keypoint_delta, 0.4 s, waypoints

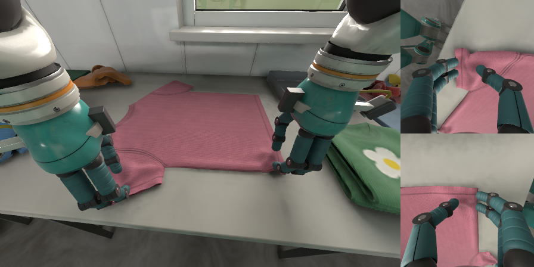R 159 215 157, -1 100 -1, -11 -1 -99, 29, tips 0 -24 145, 12 23 147, -12 23 146. L -146 217 107, 0 100 0, -40 0 91, 30, tips 0 24 146, 12 -23 147, -12 -23 147. Base. Head 5 45. Camera 1033, 0 71 71, 100 0 0

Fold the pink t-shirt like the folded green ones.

R500520500501501506500501497t500500500i500500500m500502500 L500519502498500504501500496t500501500i500498500m500498500 B500500500 E496499
